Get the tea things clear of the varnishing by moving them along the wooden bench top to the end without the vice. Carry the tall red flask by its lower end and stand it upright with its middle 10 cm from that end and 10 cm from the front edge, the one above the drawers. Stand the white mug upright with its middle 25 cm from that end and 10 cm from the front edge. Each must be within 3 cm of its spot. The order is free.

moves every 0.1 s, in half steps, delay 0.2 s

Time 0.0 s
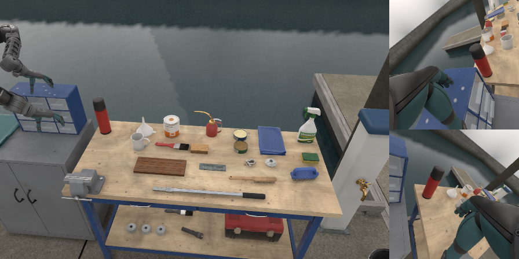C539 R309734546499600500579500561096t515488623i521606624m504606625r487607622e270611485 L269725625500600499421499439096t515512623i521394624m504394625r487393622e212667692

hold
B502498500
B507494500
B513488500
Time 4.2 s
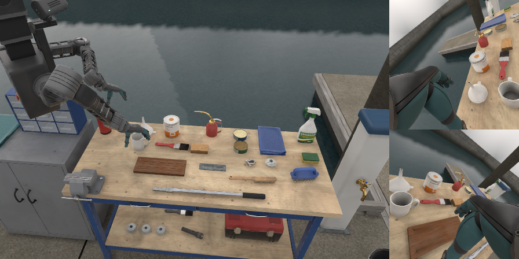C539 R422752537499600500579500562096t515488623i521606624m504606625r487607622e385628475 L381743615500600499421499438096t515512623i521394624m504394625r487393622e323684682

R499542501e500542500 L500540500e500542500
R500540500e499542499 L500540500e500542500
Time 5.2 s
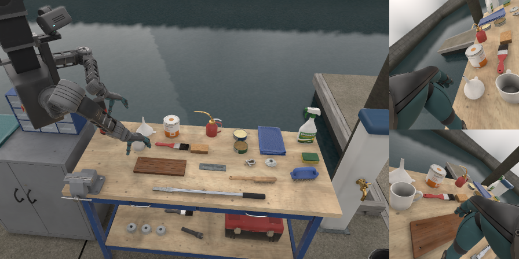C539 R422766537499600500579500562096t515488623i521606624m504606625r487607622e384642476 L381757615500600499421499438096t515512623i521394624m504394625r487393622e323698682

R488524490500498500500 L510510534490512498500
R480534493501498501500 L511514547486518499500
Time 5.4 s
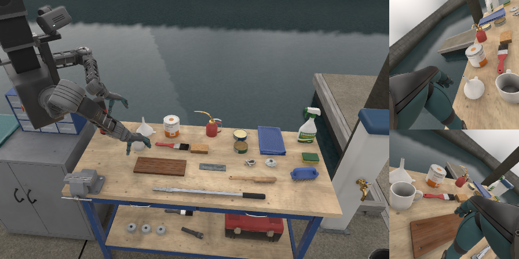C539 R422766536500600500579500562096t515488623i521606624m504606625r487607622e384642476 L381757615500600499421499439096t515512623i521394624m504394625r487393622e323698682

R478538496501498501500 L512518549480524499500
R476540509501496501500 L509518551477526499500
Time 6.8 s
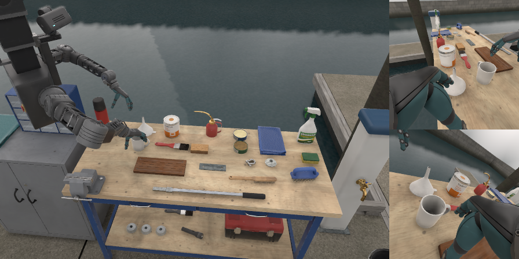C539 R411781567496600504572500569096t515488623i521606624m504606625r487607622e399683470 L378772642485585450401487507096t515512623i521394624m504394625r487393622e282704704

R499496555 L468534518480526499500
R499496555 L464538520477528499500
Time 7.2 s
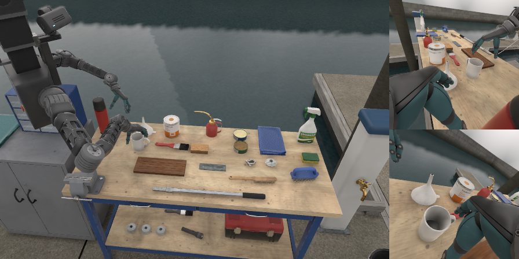C539 R411780579495600505572500570096t515488623i521606624m504606625r487607622e389719469 L371780646475576440405492529096t515512623i521394624m504394625r487393622e277715702

R500496538 L458538511485520498500
R501496534 L460536510486518499500
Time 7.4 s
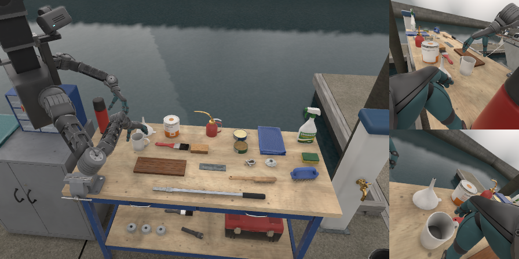C539 R411780583495600505571501570096t515488623i521606624m504606625r487607622e389723471 L367782647472573438407495536096t515512623i521394624m504394625r487393622e276717701

R502496528 L464530508489514499500
R500498521 L473522506493510501500
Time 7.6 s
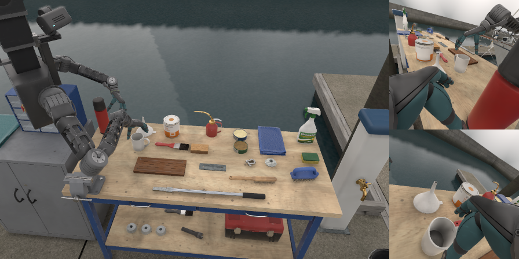C539 R411779587495600505571500570096t515488623i521606624m504606625r487607622e389729475 L363786648468570436410498543096t515512623i521394624m504394625r487393622e275721700

L487512501
hold
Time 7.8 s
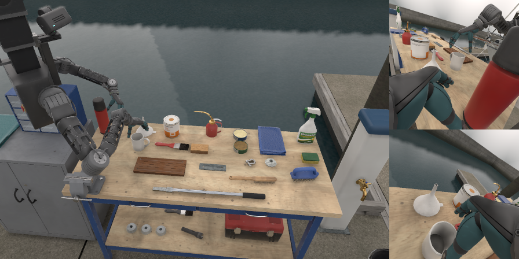C539 R411779589495600505571500570096t515488623i521606624m504606625r487607622e389732478 L359789649465567435412500547096t515512623i521394624m504394625r487393622e274724699

hold
L500500500
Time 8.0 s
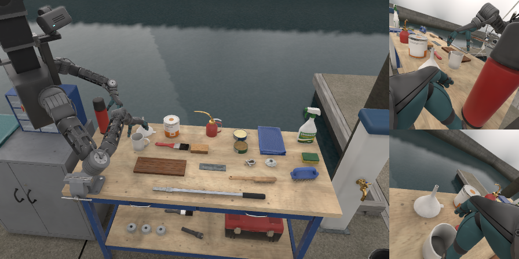C539 R411779590495600505571500570096t515488623i521606624m504606625r487607622e389734479 L358790649464567435412500548096t515512623i521394624m504394625r487393622e274724698

R500506500500498500500 L496502493
R499518501500496500500 L488508478500498500500e491498502
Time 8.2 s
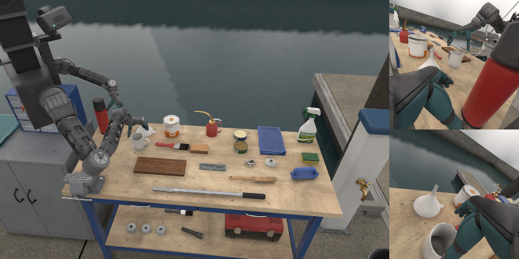C539 R411779590495600505571500570096t515488623i521606624m504606625r487607622e389734479 L358790649464567435412500548096t515512623i521394624m504394625r487393622e274724698

R497530500499494499500 L481516461e486498502
R497538500500492497500 L474520448500496500500
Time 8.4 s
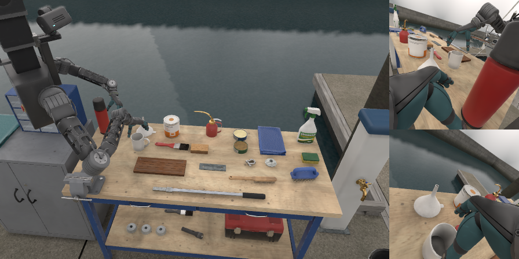C539 R411780590495600505570500571096t515488623i521606624m504606625r487607622e389734479 L358790648464567435412500548096t515512623i521394624m504394625r487393622e273725698

R497540500499492499500 L473520444
R496538498500494500500 L473520446
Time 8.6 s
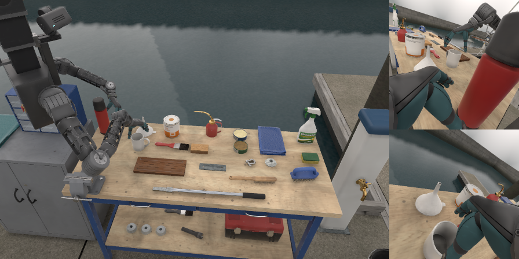C539 R411784590496600504568500573096t515488623i521606624m504606625r487607622e388735479 L354793642465567434412500547096t515512623i521394624m504394625r487393622e271725698

R496532501 L478516455500498497500
R497528500 L482514462
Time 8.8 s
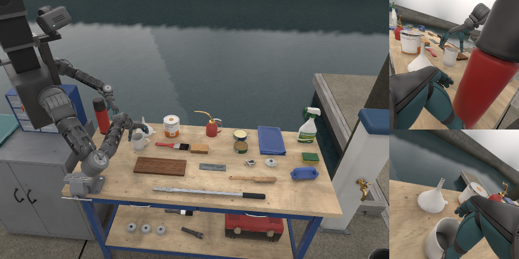C539 R411788590496600504566500575096t515488623i521606624m504606625r487607622e387736479 L351795636465566434411500546096t515512623i521394624m504394625r487393622e269726698

R497522500 L483512470500500500500
R500516500 L490510477
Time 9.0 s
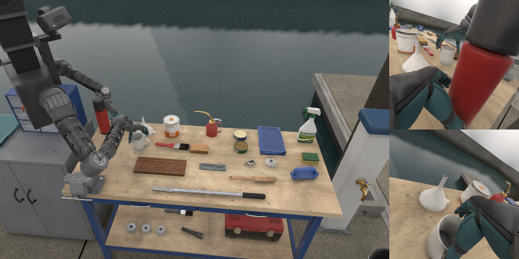C539 R410791590495600504566500575096t515488623i521606624m504606625r487607622e386736479 L350796632467567434411501546096t515512623i521394624m504394625r487393622e268727698

R500512500 L495506486
L497502494
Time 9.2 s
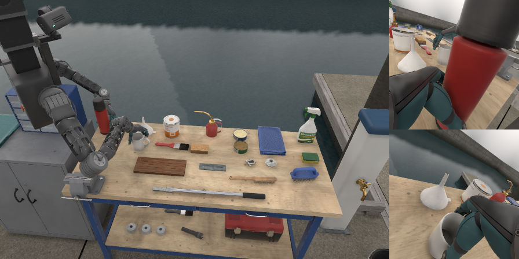C539 R410793590496600504566500575096t515488623i521606624m504606625r487607622e385737479 L348798629466567434411500546096t515512623i521394624m504394625r487393622e268728697

hold
hold
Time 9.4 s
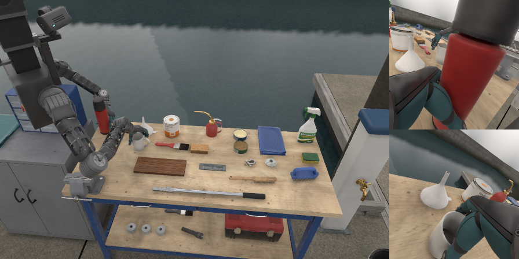C539 R410794590495600504566500575096t515488623i521606624m504606625r487607622e385738479 L348798628466567434411500546096t515512623i521394624m504394625r487393622e267728697

hold
Rt500505501i500495501m500495500r500495500 Lt500496501i500505501m500505500r500505500
hold
Ri500493501m500495500r500495500 Li500507501m500505500r500505500
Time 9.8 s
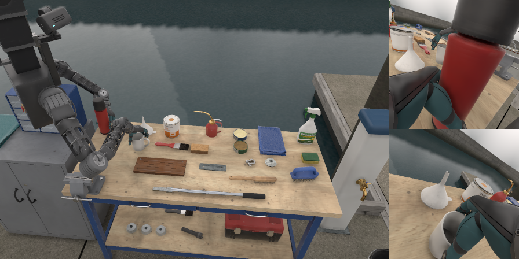C539 R410794590496600504566500575096t515488623i521606624m504606625r487607622e385738479 L348798628466567434411500546096t515512623i521394624m504394625r487393622e267728697

Rt500506500i500494500m500495500r500495500 Lt500493500i500506500m500505500r500505500
Rt500506500i500495500m500495500r500495500 Lt500494500i500505500m500505500r500505500
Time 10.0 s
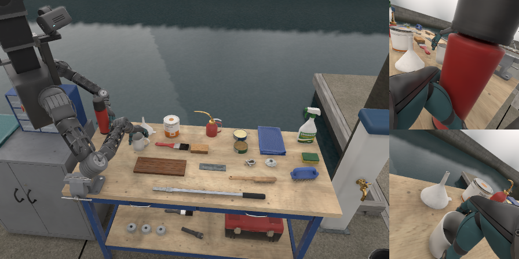C539 R410794590496600504566500575094t515492624i521601625m504602625r488602622e385738479 L348798628466567434411500546095t515508624i521399625m504398625r488398622e267728697

Rt500506500i500496500m500495500r500495500 Lt500494500i500504500m500505500r500505500
Rt500506500i500495500m500495500r500495500 Lt500495500i500505500m500505500r500505500
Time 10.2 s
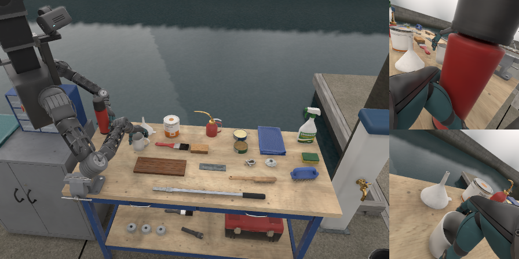C539 R410794590496600504566500575090t515494624i521597626m504600625r488600622e385738479 L348798628466567434411500546091t515507624i521403626m504400625r488399622e267728697

Rt500501500i500495500m500495500r500495500 Lt500494500i500505500m500505500r500505500
Ri500496500m500495500r500495500 Lt500494500i500505500m500505500r500505500
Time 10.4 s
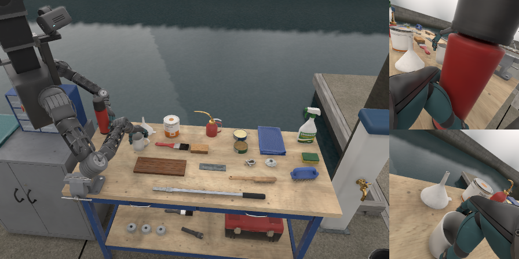C539 R410794590496600504566500575082t515499624i521594625m504596625r488596622e385738479 L348798628466567434411500546082t515502624i521406625m504404625r488404622e267728697

Ri500495500m500495500r500495500 Lt500494500i500505500m500505500r500505500
Ri500495500m500495500r500495500 Lt500499500i500505500m500505500r500505500
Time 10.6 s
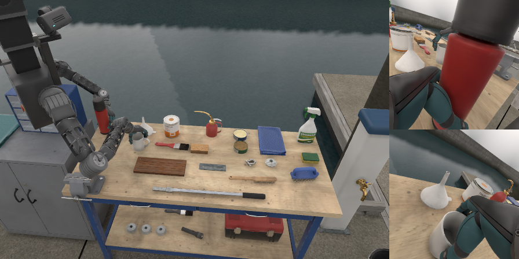C539 R410794590496600504566500575077t515500624i521591625m504594625r488594622e385738479 L348798628466567434411500546076t515499624i521409625m504406625r488406622e267728697

Ri501500500m500495500r500495500 Li500505500m500505500r500505500
Rt500502500i500499500m499500500r500495500 Lt500498500i500501500m499500500r500506500
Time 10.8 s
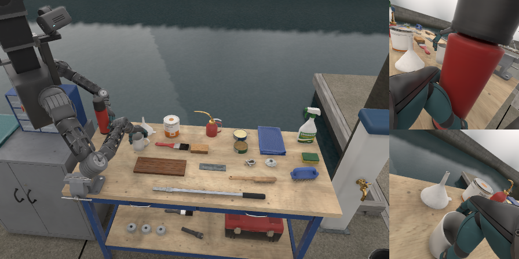C539 R410794590496600504566500575076t515499624i521589625m504590625r488590622e385738479 L348798628466567434411500546070t515496624i521412625m504410625r488410622e267728697

Rt500520501i500491500m500497500r500496500 Lt500481500i500508500m500503500
Rt501538497i499481499m500491499 Lt502462495i500517499m500508499r500504500
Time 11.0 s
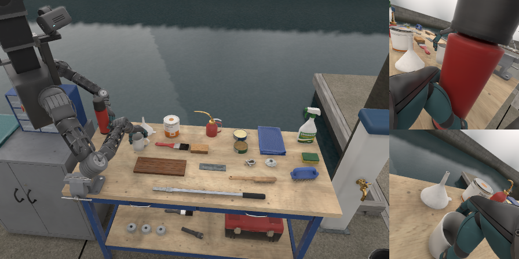C539 R410794590496600504566500575075t516498624i521588625m504589625r488588622e385738479 L348798628466567434411500546070t515497624i521413625m504411625r488412622e267728697

Rt503551491i499472497m501485498 L500500500t503449488i499526497m501514498r500507500
Ri499471496m501484498r500493499 Li499526496
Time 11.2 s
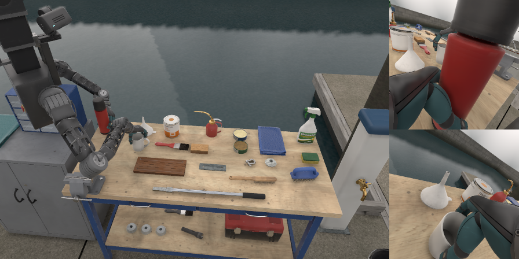C539 R410794590496600504566500575072t515501624i521588625m504589625r488585622e385738479 L348798628466567434411500546068t515496624i521414625m504412625r488414622e267728697

Rt503548490i499469495m501482497 Lt503451487i499528495m500517497
R501494501r500492499 L503492500t503452487
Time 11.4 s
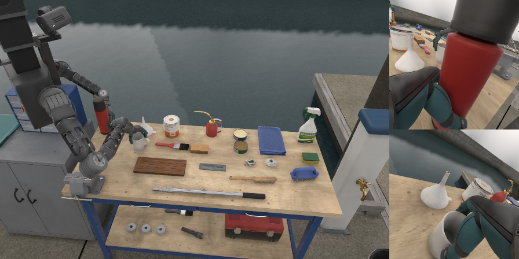C539 R410794590496600504566500575070t515504624i521588625m504589625r488585622e385738479 L348798628466567434411500546065t516493624i521414625m504412625r487413622e267728697

R500480503 L503476500
R495460507 L503454503e497472514
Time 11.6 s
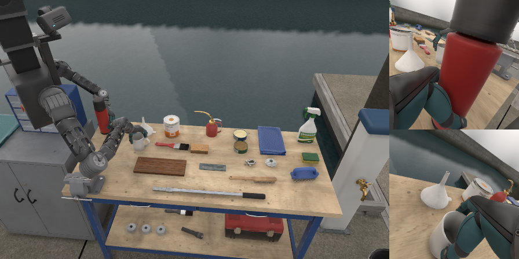C539 R410794590495600504566500575070t516504624i522588625m504589625r487584621e385738479 L348798628466567434411501546064t516493624i521414625m504412625r487413622e267728697

R489444515 L505430506
R479432527 L511406512500496500500
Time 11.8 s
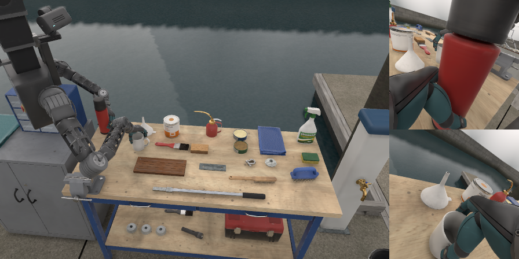C539 R410793590495600504566500575070t516504625i522588625m504589625r487584621e386737479 L348797628466567434411500546064t515493624i521415625m503412625r487413622e267727697

R461430544 L512392519500488500500
R446436557500498500500 L517388530500480500500e465442521
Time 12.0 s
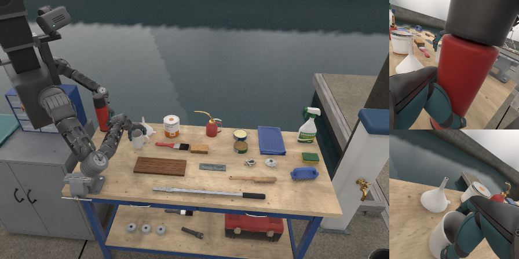C539 R408785592496600504566500575070t516504625i522588625m504589625r487584621e387737481 L348788629466567434411500545062t515492624i521417625m503412625r486412622e265721700

R436448566 L521392541500472500500e461444517
R435462568 L530400548499468499500e463448512
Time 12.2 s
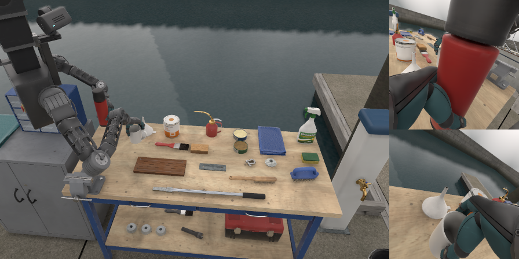C539 R405780595496600504566500575070t516504625i522588625m504589625r487584621e388739484 L349779630469567433409500542062t515492624i521416625m503412625r486412622e263719701

R438474565 L534418555499466499500
R444482560500498500500 L538436560500470500500i499525496r502509499
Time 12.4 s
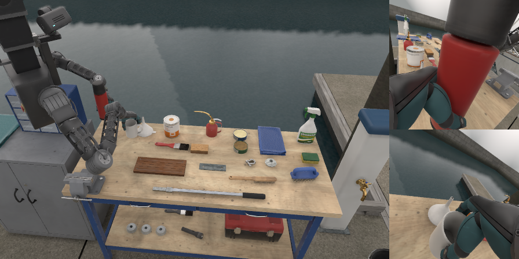C539 R397773604496600504566500576070t516504625i522588625m504589625r487584621e388748497 L352765635477567429405500530062t515492624i521417625m503412625r486412622e257710704

R451488553 L538454560500476500500
R458492543 L536468554500482500500
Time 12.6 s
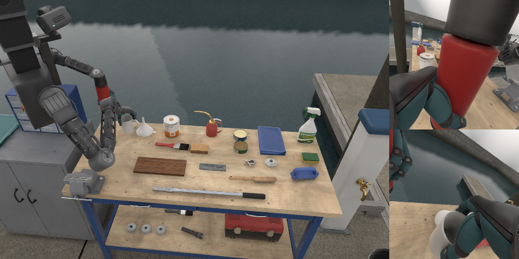C539 R391771609496600504566500575070t516504625i522588625m504589625r487584621e387751501 L355759639484567427402500521062t515492624i521417625m503412625r486412622e255708704

R466494537 L531482545501486499500
R475496526t501548490r501492500 L523488534501492499500
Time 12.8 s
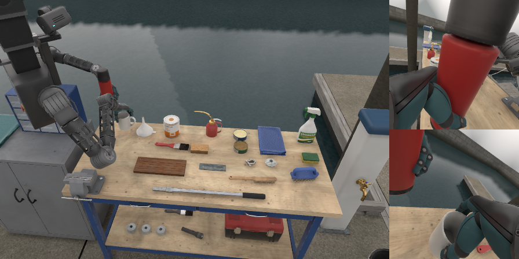C539 R385770616496600504565500576070t516504625i522588625m504589625r487584621e385756512 L360753647492566426401500510062t515492624i521416625m503412625r487412621e254705705

hold
R500498503 L504496504500498500500
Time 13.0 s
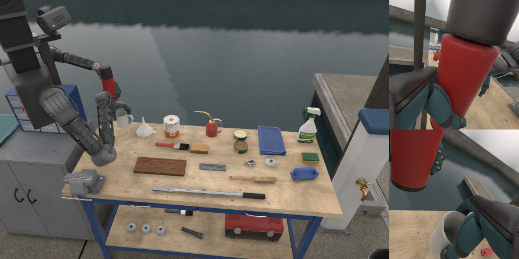C539 R382770618495600504565500576070t516504625i522588625m504589625r487584621e385757515 L363752650495567426400500507062t515492624i521416625m503412625r487412621e254705705

hold
hold
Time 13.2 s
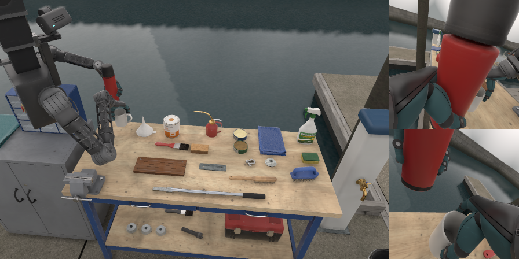C539 R380770620495600504565500576070t516504625i522588625m504589625r487583622e384757517 L364752652496567426400500505062t515492624i521416625m503412625r487412621e255705705

hold
hold
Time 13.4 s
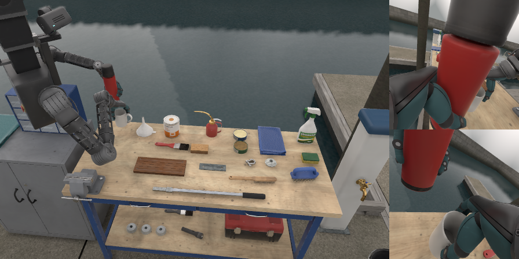C539 R381770620495600504565500576070t516504625i522588625m504589625r487583622e384757517 L364752652496566425400500505062t515492624i521416625m503412625r487412621e255705705

B501499498
B504497494
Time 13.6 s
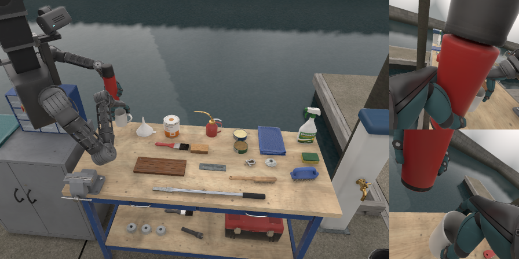C539 R381770620495600504565500576070t516504625i522588625m504589625r487583622e384757517 L364752652497566425400500505062t515492624i521416625m503412625r487412621e255705705

B508493488
Li498525496r503510500 B512489483
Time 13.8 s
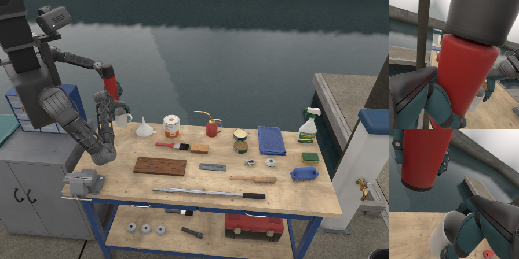C539 R381770620495600504565500576070t516504625i522588625m504589625r487583622e384757516 L365752652496566425400500505062t515492624i521416625m503412625r487412621e256705705

R504496499499500499500 B515486478
B519483474
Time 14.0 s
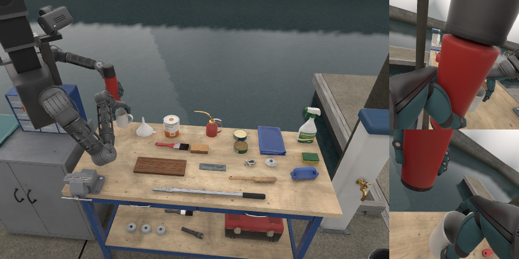C539 R383770619495600504566500575070t516504625i522588625m504589625r487583622e385757515 L367752651495566425400500506062t515492624i521417625m503412625r487412621e259705705

L501494501503500500500 B523481469
B527478465
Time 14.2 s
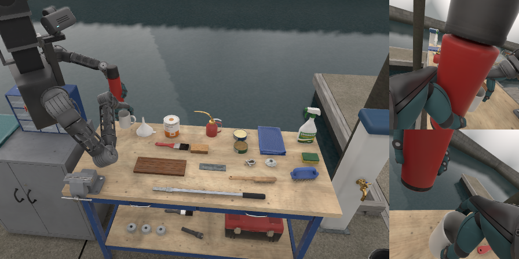C539 R389770615496600504569500573070t516504625i522588625m504589625r487583622e388757512 L374752648493566426400500510062t515492624i521416625m503412625r487412621e268705706

B531476460
B536474456
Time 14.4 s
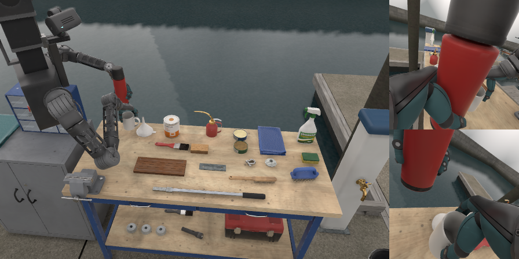C539 R397770611496600504572500570070t516504625i522588625m504589625r487583622e391757508 L384752644490567426401500514062t515492624i521416625m503412625r487412621e280705707

Rt500548490r502493499 B540472453
B545471450
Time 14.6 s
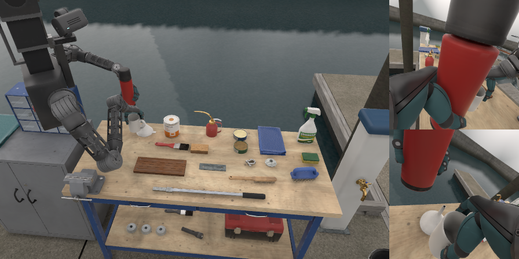C539 R411770603496600504577500564070t516504625i522588625m504589625r487583622e398757499 L400752637484567427402500521062t515492624i521416625m503412625r487412621e306705708

B550471446
B554471443
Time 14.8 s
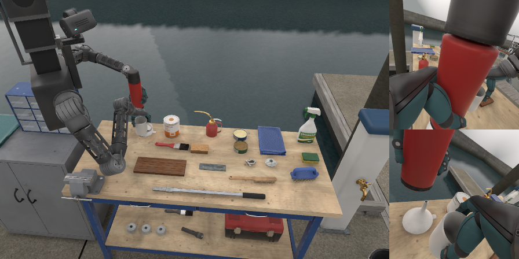C539 R420770597497600505580500560070t516504625i522588625m504589625r487583622e401757496 L411752632480567428404500526062t515492624i521416625m503412625r487412621e316705707

B558472441
B562473439
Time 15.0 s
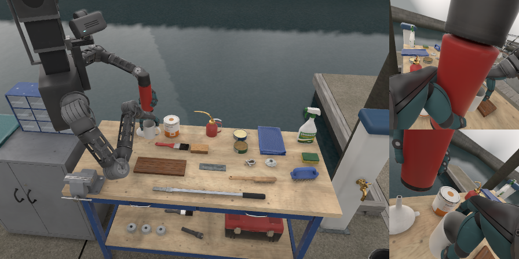C539 R434770589497600505585500553070t515504624i522588625m504589625r488584622e407757489 L428752624475567430406500534062t515492624i521416625m503412625r487412621e339705707

R501498501 L503496503 B566475437
B569477436
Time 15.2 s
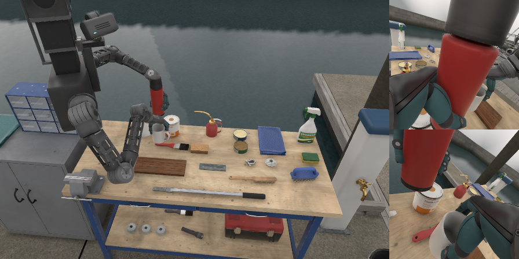C539 R450770579497600505589500546070t515504624i522588625m504589625r488584622e414757482 L447752615469567433409500542062t515492624i521416625m503412625r487412621e365705705

B571480435
B573484434
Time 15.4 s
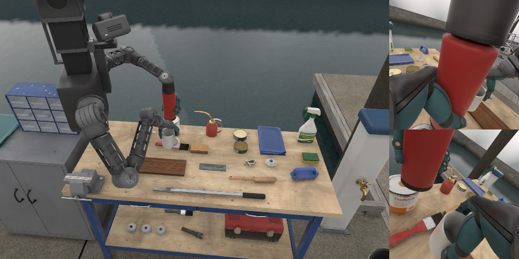C539 R465770568498600505593500537070t515504624i522588625m504589625r488584622e421757475 L466752604462567436414500551062t515492624i521416625m503412625r487412621e393705702

B574487434
B575490434
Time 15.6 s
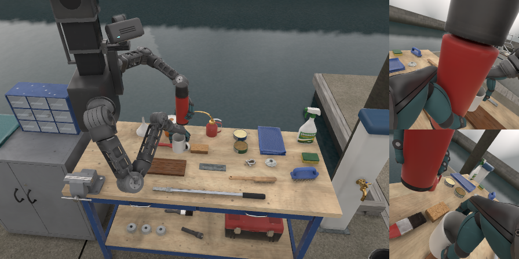C539 R485770554499600506597500526070t515504624i522588625m504589625r488584622e431757466 L490752590455567441421500561062t515492624i521416625m503412625r487412621e437705694

B574495435
B573499436
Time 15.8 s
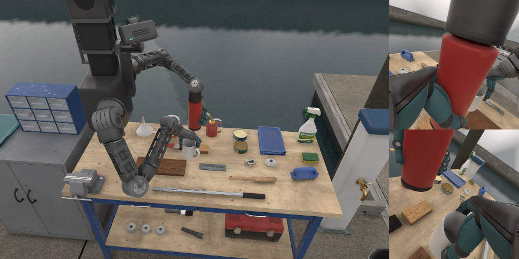C539 R500770543499600506599500516070t515504624i522588625m504589625r488584622e438757461 L508752578449567446427500568062t515492624i521416625m503412625r487412621e466705687

B570501437
B568504439
